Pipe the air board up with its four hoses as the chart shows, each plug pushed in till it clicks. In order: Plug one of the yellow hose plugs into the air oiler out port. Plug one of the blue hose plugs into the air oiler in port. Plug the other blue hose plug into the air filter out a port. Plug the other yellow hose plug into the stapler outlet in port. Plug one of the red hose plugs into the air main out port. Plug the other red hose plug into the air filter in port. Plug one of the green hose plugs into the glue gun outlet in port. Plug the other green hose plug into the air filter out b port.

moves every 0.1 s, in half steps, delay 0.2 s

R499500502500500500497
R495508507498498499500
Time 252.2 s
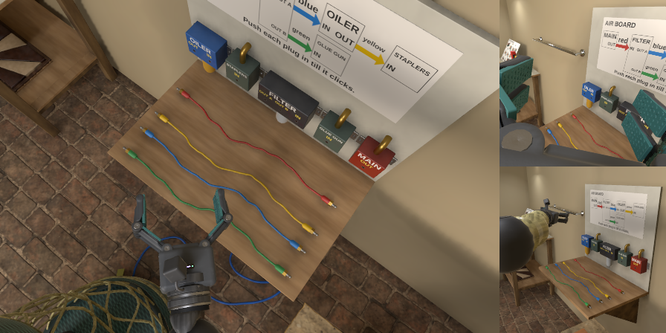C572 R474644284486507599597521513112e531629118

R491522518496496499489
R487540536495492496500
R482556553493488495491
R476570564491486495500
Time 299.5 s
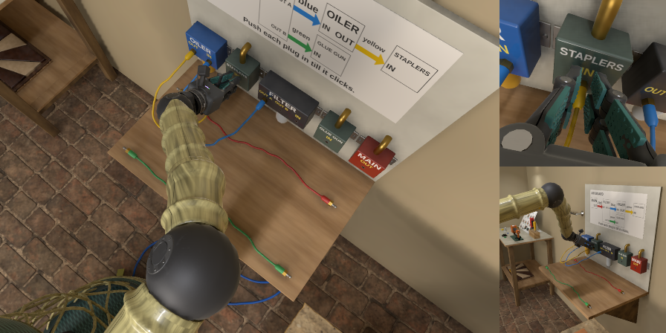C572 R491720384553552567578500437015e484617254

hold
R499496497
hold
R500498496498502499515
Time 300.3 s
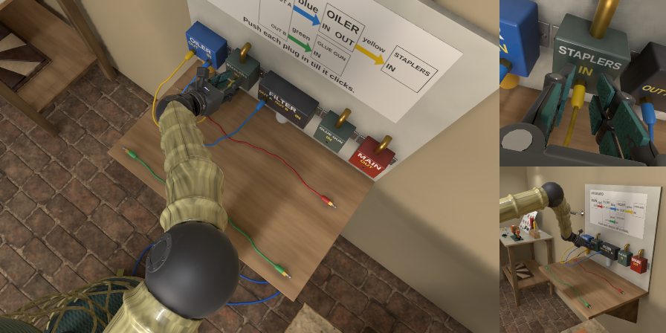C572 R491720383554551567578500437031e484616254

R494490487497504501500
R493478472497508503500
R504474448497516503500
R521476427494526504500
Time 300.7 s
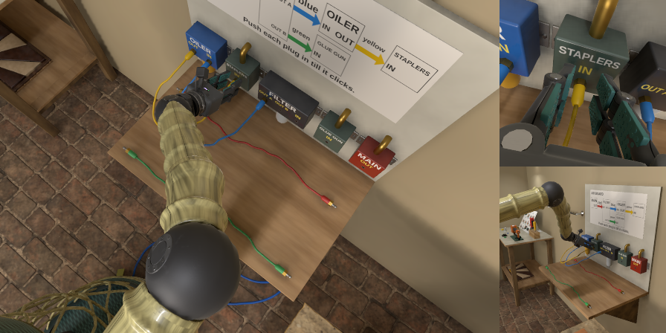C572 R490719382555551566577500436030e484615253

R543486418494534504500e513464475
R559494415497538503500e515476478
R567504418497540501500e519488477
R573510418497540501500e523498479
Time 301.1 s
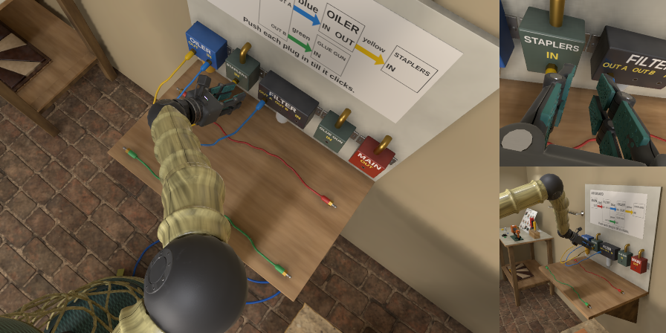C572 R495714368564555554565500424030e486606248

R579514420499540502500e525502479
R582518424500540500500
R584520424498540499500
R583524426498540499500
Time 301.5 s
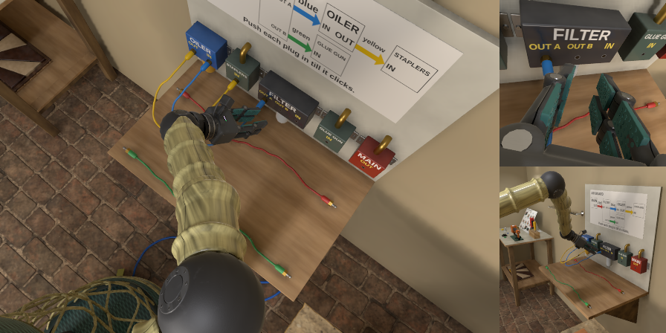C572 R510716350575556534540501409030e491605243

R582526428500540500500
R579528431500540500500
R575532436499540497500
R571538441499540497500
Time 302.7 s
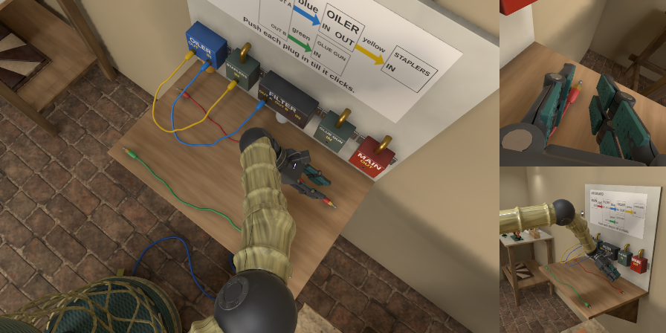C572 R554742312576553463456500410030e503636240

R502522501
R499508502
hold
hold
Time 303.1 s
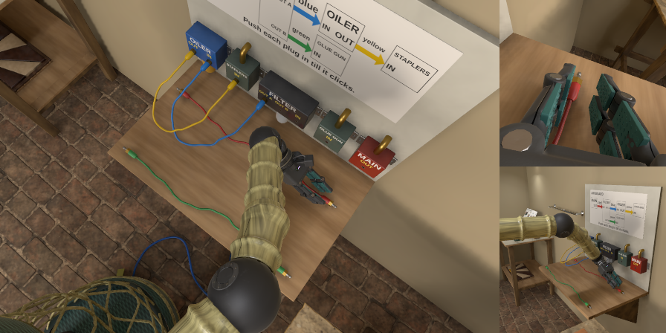C572 R557751312572550451444500417030e500650245

R500500500500500500500
R504502501500504500500
R506504502500506500500
R508506503500506500500
R508506503500506500500
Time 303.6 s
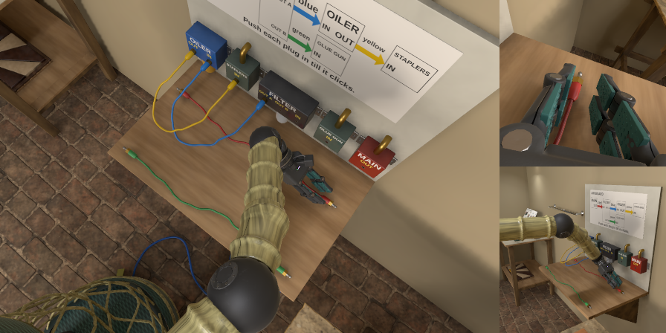C572 R557751312571550451443500418030e499650245

R508506501500506500500
R508506501500506500500
R506506500
R506506500
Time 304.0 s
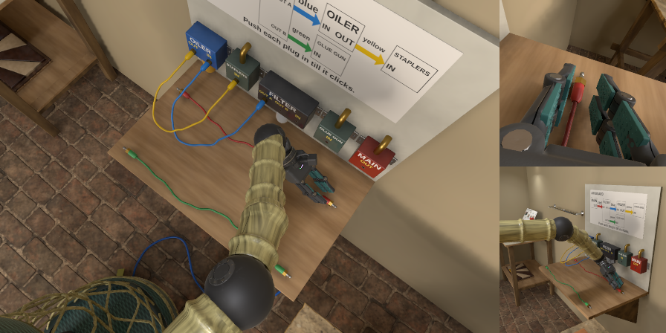C572 R559753312568550447439500421030e498656247

R505508498
R504508495500502500500
R504508495
R504508495
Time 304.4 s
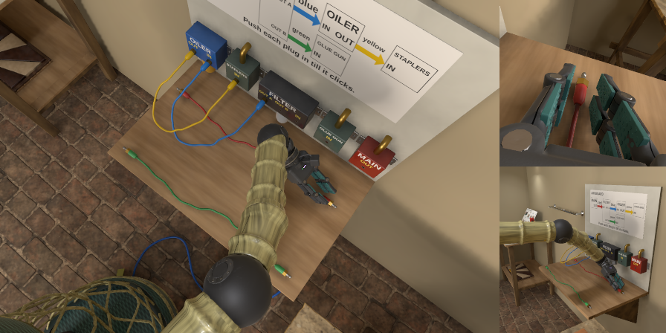C572 R560754312568550446438500421030e497657247

R504508495
R504508495
R500500500
hold
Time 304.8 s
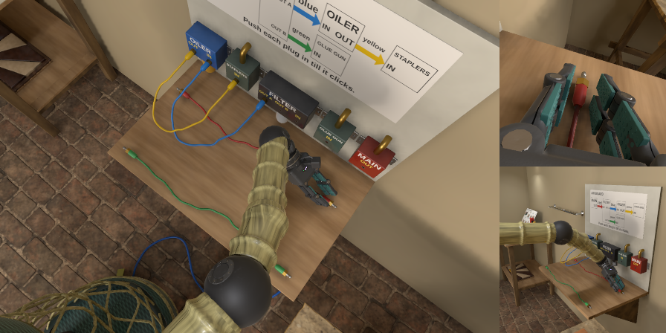C572 R561756311567550446437500422030e497659247

hold
R498500499
hold
hold
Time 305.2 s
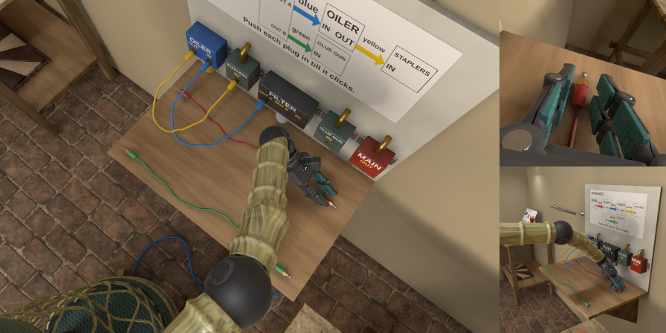C572 R561756311567550446437500422030e497659247

R500498500
R500498500500500500470
hold
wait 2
R499498502
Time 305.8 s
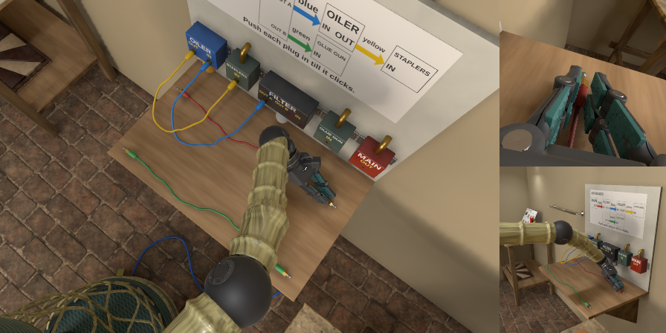C572 R561756311567550446437500422015e497659247

R494486504502494501500
R488472508502488501500
R488458510501480503500
R488454508502474505500
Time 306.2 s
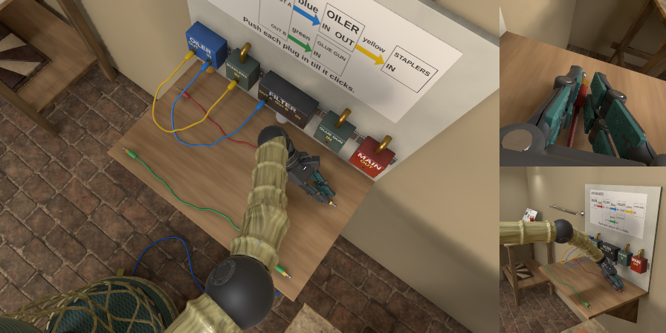C572 R560754312569551448440500420015e498657246

R490454503503470503500
R492456499501466503500
R497460497501464503500
R500462496500464504500
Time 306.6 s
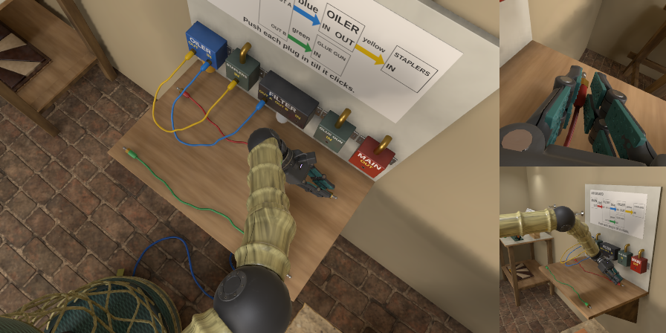C572 R558744314577553465458500409015e503641242

R503466492499464502500
R503468491499464502500
R503472491501464503500
R506472489502464501500
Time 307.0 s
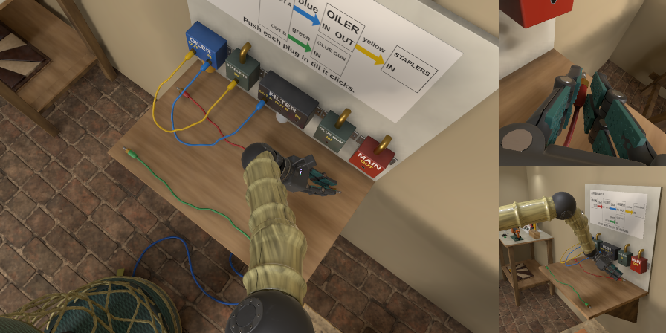C572 R558736312583554487485500401015e508625233

R507474488500464500500
R507476486500462500500
R509478486500462500500
R509478486500464500500
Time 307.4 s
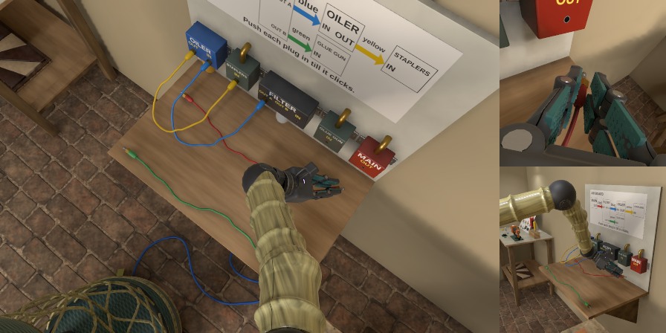C572 R559731310583554511513500401015e512614222

R509478486500464500500
R510478489500462500500e520470439
R512478490500462500500e521476437
R514478492500464500500e522482434
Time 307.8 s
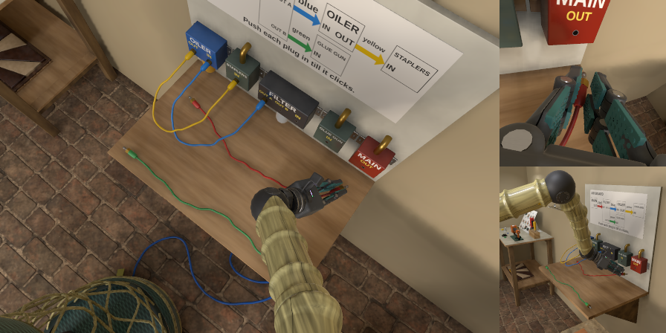C572 R561726307577554533540500408015e517606210

R515482493502462501500e526492431
R518482498503462499500
R522486504503466499500
R524492511503470499500
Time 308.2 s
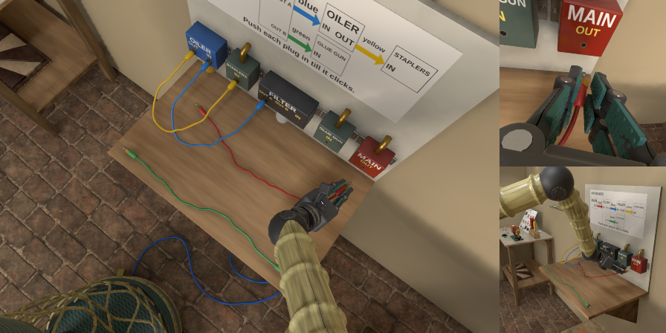C572 R564722306565554554564500423015e521601196

R525500518503478497500
R525504520503486497500
R514504514
R507500505
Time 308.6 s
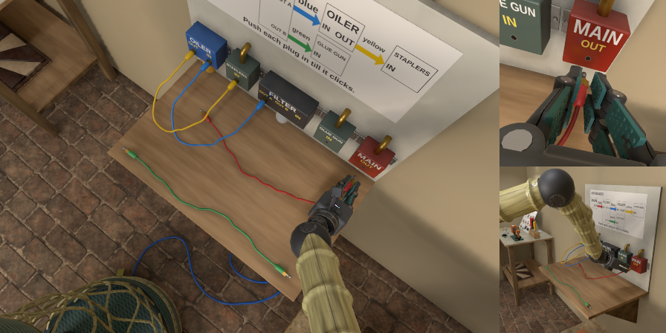C572 R569721308554552566577500437015e526605186

hold
hold
R506498507500498500500
R512496513
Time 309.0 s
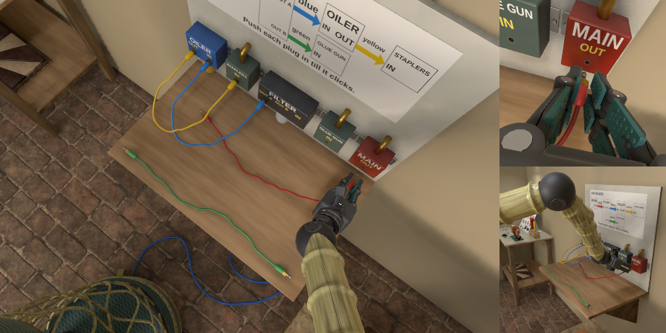C572 R570721309553551567578500438015e527608185

R514494514499498502500
R512496513
R510498512
R510500514
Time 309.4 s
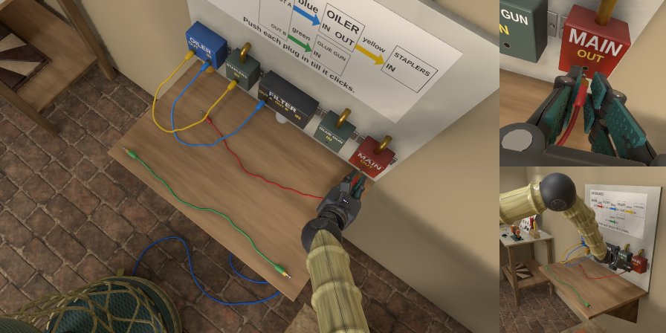C572 R573720312552552568579500439015e527608186

R510500514
R509500516
R513496518
R516498521e494504521
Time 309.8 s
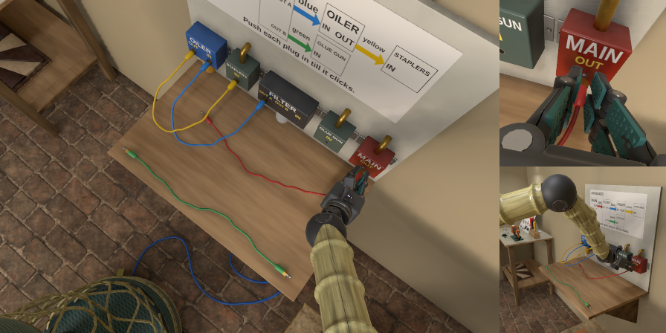C572 R575720314552552568579501439015e527609188

R518500521
R520496522
R518496521
hold
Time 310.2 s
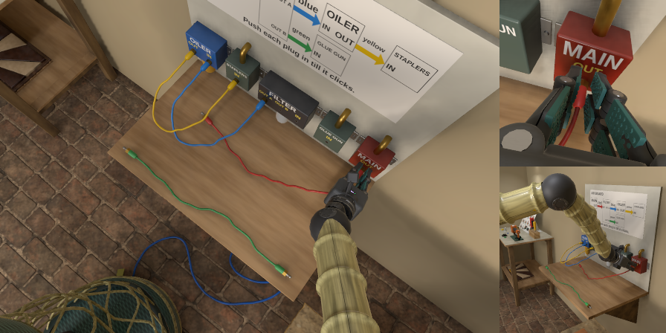C572 R577720317551553567579501439015e525609192

hold
R503496503
R497496497
hold
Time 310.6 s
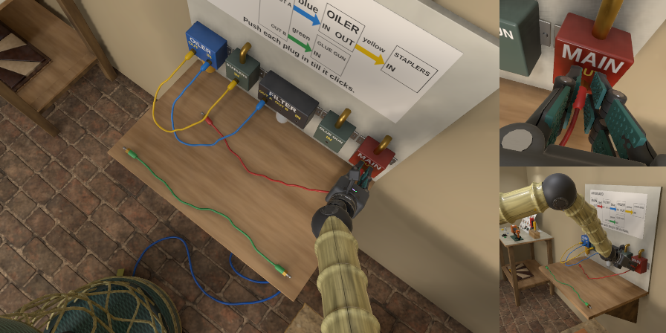C572 R577720317551554567579501439015e525609193

R497496497
R496496499
hold
R496498499498498499515
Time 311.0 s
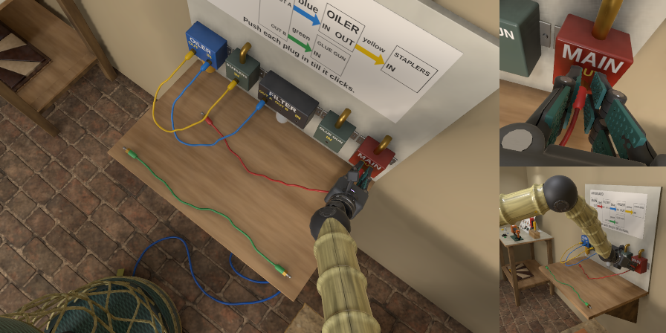C572 R577720317552552568579501439015e526610192

hold
R497498497500500500500
hold
hold
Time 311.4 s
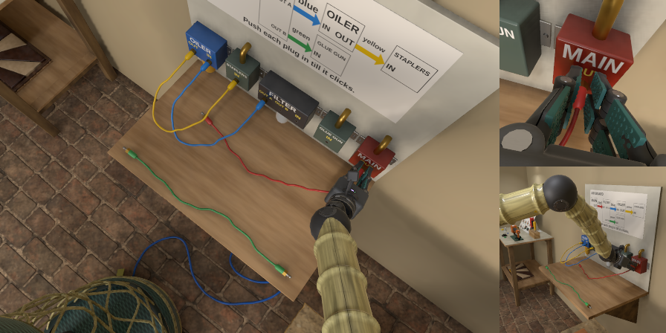C572 R577720317552552568579500439015e526610192

hold
hold
hold
R496498500
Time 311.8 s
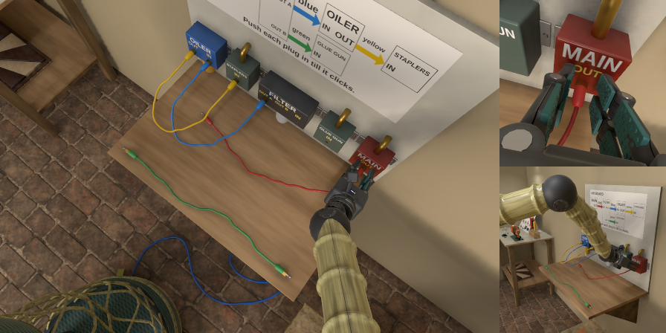C572 R577720317552552568579500439030e526610191

R485492494497494501500
R471486487497488503500
R450488492497480503500
R433498503497472501500
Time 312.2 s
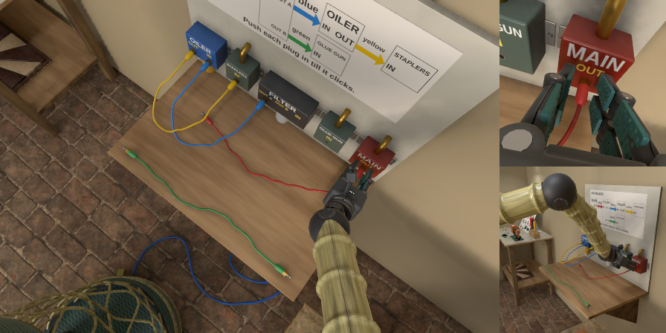C572 R575719316550553569581500441030e526608190

R424510515500466500500
R419520523502462501500
R415526528502460501500
R415528533503460499500
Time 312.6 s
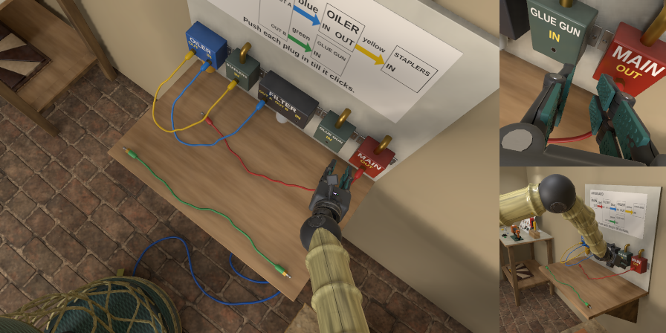C572 R560720318534554577592500460030e528609183

R416532537504460500500
R418534538506460500500
R420536537506460500500
R420536537506460500500
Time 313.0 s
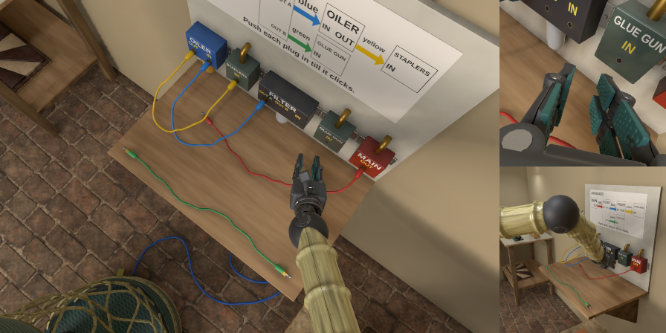C572 R542726325510553584599500488030e533624179

R421536539506460500500
R421538539508460503500
R421540539508460503500e492630510
R426540539508462503500
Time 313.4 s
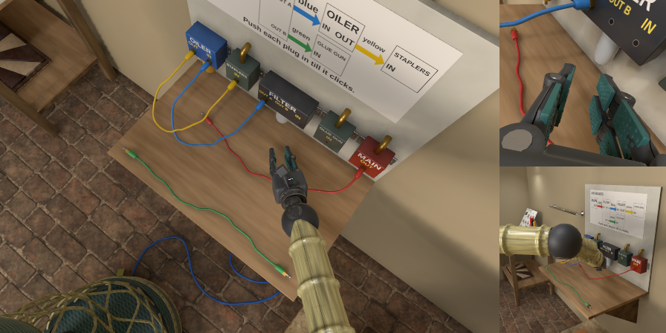C572 R525734334485550585598500518030e535646178

R430540538509462503500
R435538538509462503500
R444538535509466505500
R454534532508470507500
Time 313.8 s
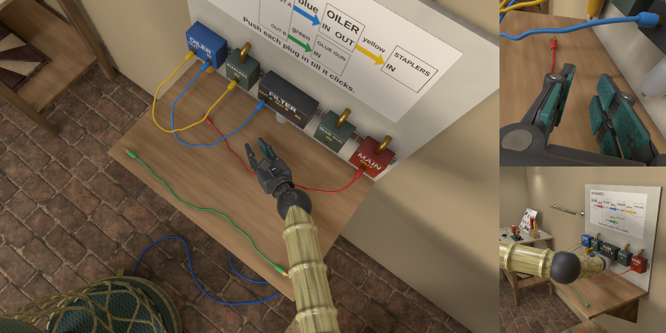C572 R509743342459545580589500545030e532671183

R469528525509476505500e466566539
R483518517507484505500e474546529
R493510508e486524514
hold
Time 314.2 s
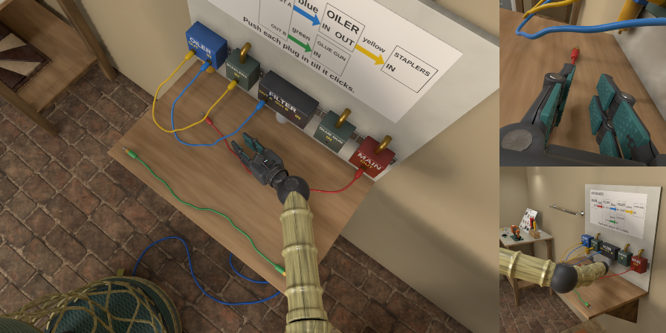C572 R500750348442538572578500563030e525687193

hold
R498500499
R497500501
R488502508499500497500
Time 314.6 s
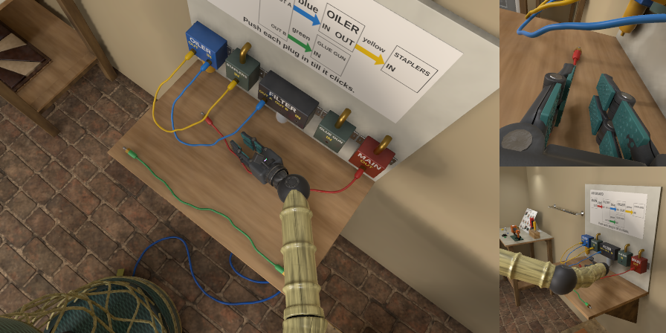C572 R500751349440537571577500564030e523690195

R476502519497500497500
R460504532495500496500
R448504543492500493500
R436508551490502492500
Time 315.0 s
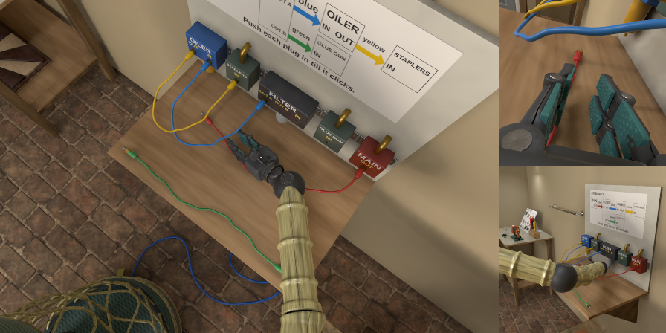C572 R496751352441539571577500564030e522689197

R432508556490502492500e476472564
R436510553492502493500
R447510546494502493500
R462508535
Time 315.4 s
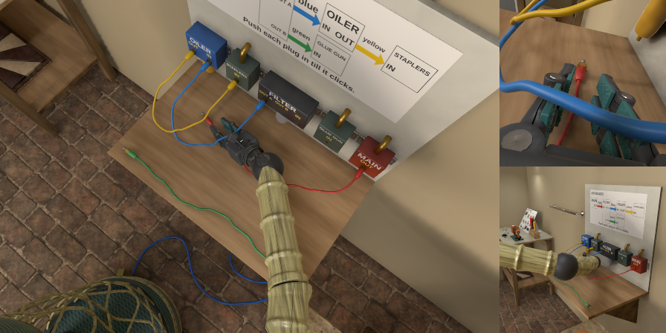C572 R481753365444547568577500564030e517683214

R473510526499500497500
R488506515
hold
hold
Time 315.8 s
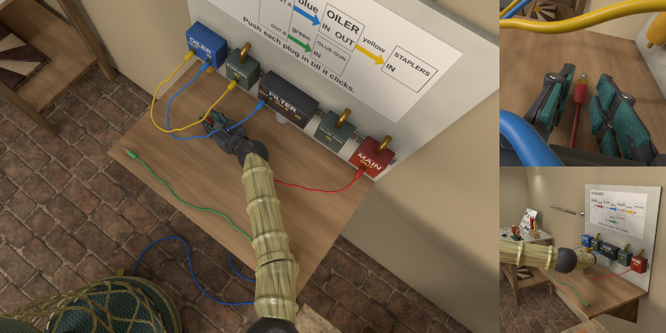C572 R475755371445550567577500563030e514681220

hold
R500500500
hold
hold
R499504502498500499500
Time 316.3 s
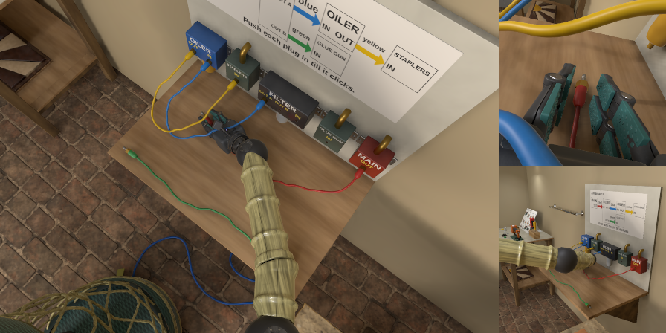C572 R475755371445550567577499563030e513681221

R497508503
R496510505
R498510506
R500500500
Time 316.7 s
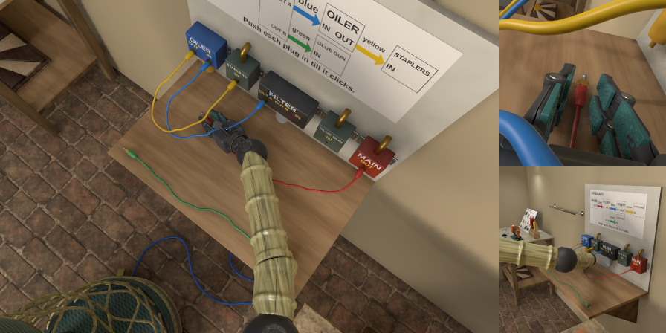C572 R475756371445550567577500563030e513681222

hold
hold
hold
hold
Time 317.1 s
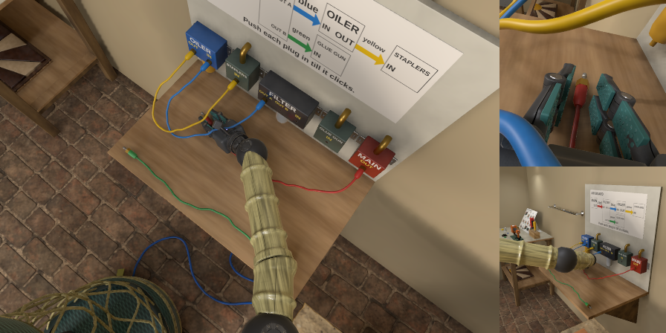C572 R475756372445550567577500563030e512682222

hold
R500500500499504502500
R499498502499506502470
hold
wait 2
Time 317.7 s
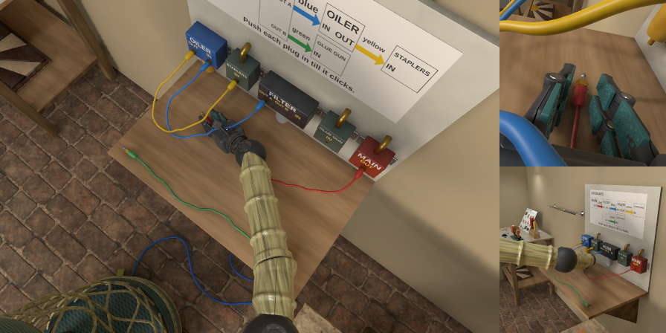C572 R475756372447550568579501561030e513681222

hold
hold
hold
hold
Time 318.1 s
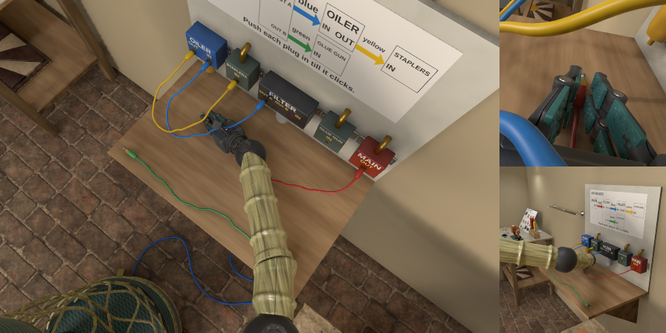C572 R475756372447550568579501561016e513681222

R503500499
R515498495
R531494490501502498500
R553488483500504500500
R571486475498506499500
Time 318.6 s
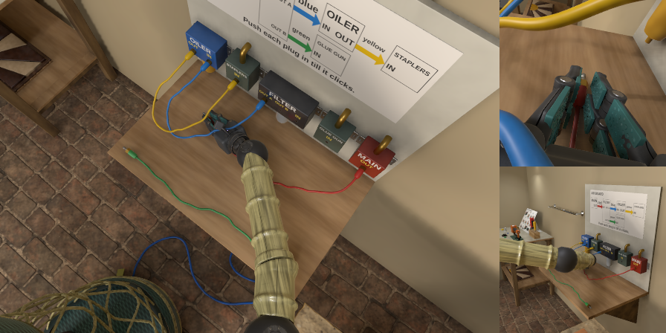C572 R477756371447550568579500561015e513681221

R585482467498514499500
R589478462498522499500e539470442
R576478462498528499500
R559478467498534499500
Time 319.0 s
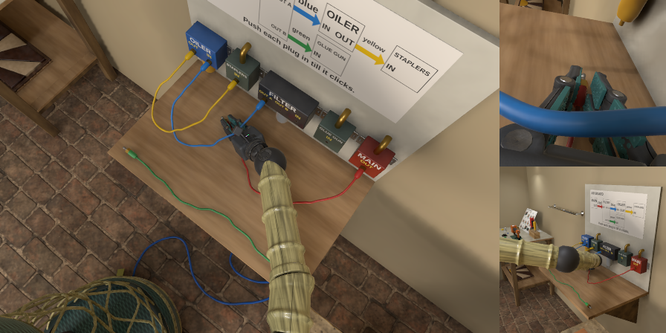C572 R493753365453551572584501554015e518677215

R543480471496536499500
R534478472497536497500
R526476471498534499500
R524474470498536499500
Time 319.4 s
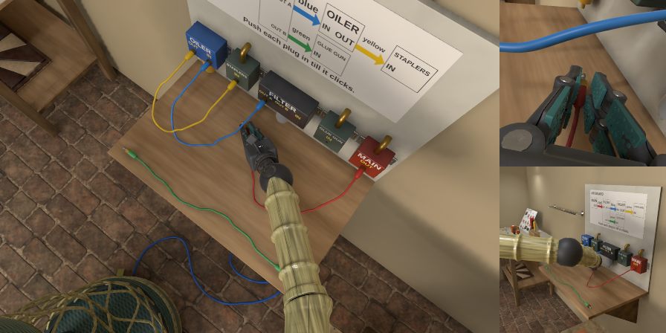C572 R506748358473552581595501531015e526665205

R522470470498536499500
R519468471498536499500
R517466472498536499500e476392530
R515466471500536500500e471400532
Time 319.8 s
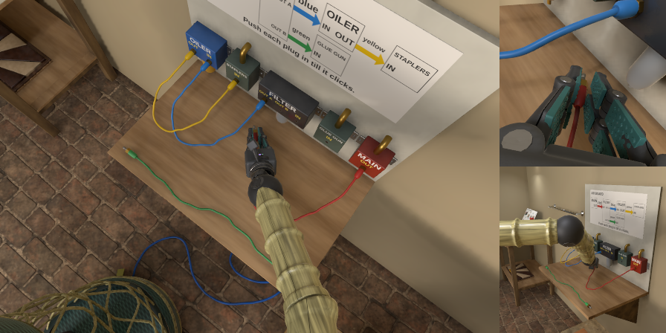C572 R511742351496552585600501504015e527644205

R513464471500536500500e470410529
R511462470499536497500
R510462472499536497500
R513462475501538498500
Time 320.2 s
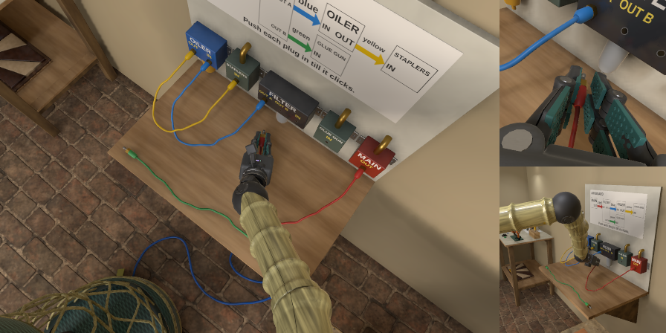C572 R514734344519552583597501477015e522624210

R519462484501538498500
R522464491503536499500
R533468508503532497500e469470533
R538476525503526497500
